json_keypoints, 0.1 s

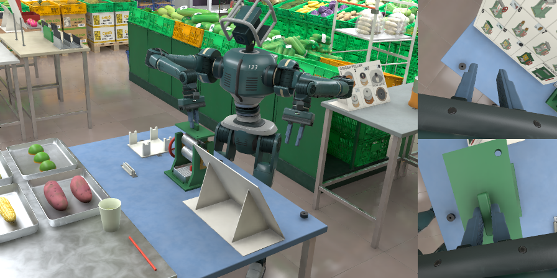R 491 -48 1110, 14 24 -96, 87 -50 0, 14. L 566 416 1165, 43 -1 -90, -4 -100 -1, 31. Base. Camera 2138 851 1861, -82 -41 -40, -46 89 3
{"right": {"points": [474.3, -76.9, 1225.5, 475.9, -40.1, 1110.1, 505.1, -56.8, 1110.1]}, "left": {"points": [514.8, 417.5, 1273.2, 565.2, 390.8, 1164.6, 567.4, 441.4, 1165.0]}, "base": [0.0, 0.0, 0.000]}

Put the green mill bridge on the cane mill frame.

{"right": {"points": [474.2, -77.2, 1214.4, 481.7, -43.4, 1099.1, 499.4, -53.6, 1099.0]}, "left": {"points": [514.4, 417.3, 1273.5, 564.9, 390.6, 1164.9, 567.1, 441.3, 1165.3]}}
